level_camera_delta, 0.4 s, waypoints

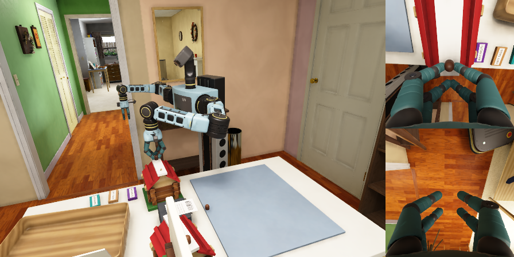R -544 514 1671, 0 100 0, 33 0 -94, 26, tips 18 -21 131, 19 21 131, -19 22 131, -19 -21 131. L -204 487 953, 0 100 0, -95 0 -32, 11, tips 19 13 129, 19 -14 130, -19 -3 130, -19 6 129. Base. Camera 674, -2 36 93, 100 5 0

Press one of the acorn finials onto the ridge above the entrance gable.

R500500499499501501499t500501500i500500500m500499500r500500500 L501508500501500500489t499471482i500542468m500538463r500462465 B500500500
